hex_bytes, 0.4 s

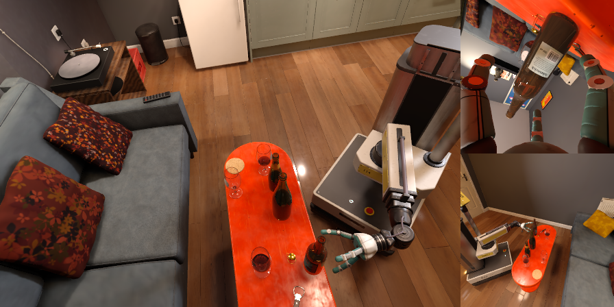R 241 1036 335, -98 10 -16, 16 0 -99, 142, tips 0 -82 147, 71 41 147, -71 41 147. Camera 1150, -10 77 63, 99 13 0

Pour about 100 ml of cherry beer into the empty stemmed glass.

7E986D8EB7E47FC7FD02E80083F8007CD7E78008327E7800
